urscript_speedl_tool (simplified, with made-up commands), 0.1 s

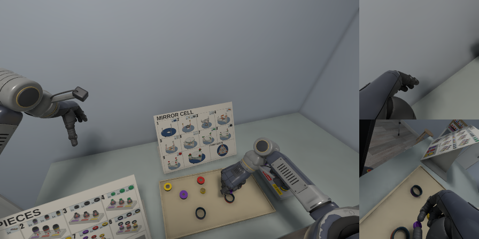R 206 636 316, 0 100 0, -94 0 -35, 4, tips 18 32 107, 19 58 109, 7 44 67, -10 41 60, -21 40 54. L -332 352 382, 0 100 0, 24 0 -97, 96, tips 15 12 123, 21 -106 124, 4 -106 125, -13 -107 122, -28 -104 102. Base. Camera 716, 0 63 78, 100 0 0

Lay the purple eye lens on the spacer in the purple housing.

right: speedl(in_tool([-0.076, -0.178, -0.002, -0.02, 0.01, 0.75]), a=5)
right: rq_move(253)
right: set_thumb([0.000, 0.000, 0.000])
right: set_index([0.000, 0.000, 0.000])
right: set_middle([0.000, 0.000, 0.000])
right: set_ring([0.000, 0.000, 0.000])
right: set_little([0.000, 0.000, 0.000])
left: speedl(in_tool([0.000, 0.000, 0.000, 0.00, 0.00, 0.00]), a=5)
left: rq_move(0)
left: set_thumb([0.000, 0.000, 0.000])
left: set_index([0.000, 0.000, 0.000])
left: set_middle([0.000, 0.000, 0.000])
left: set_ring([0.000, 0.000, 0.000])
left: set_little([0.000, 0.000, 0.000])
set_base([0.000, 0.000, 0.00])
